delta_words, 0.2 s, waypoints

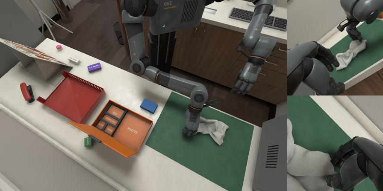R 220 777 183, 1 100 -1, -27 0 -96, 26, tips 17 27 122, 25 68 124, 6 71 124, -14 68 121. L 452 652 365, -12 97 -23, 44 26 86, 36, tips 17 -21 123, 26 -73 125, 6 -73 125, -15 -73 121. Base. Camera 800, -5 89 45, 100 5 0

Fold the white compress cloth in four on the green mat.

R up 1 near 1 close 26t504532489i498479495m500486497r500493500 L right 0 ccw 1 close 1t500500500i500502500r500500500 B500500500
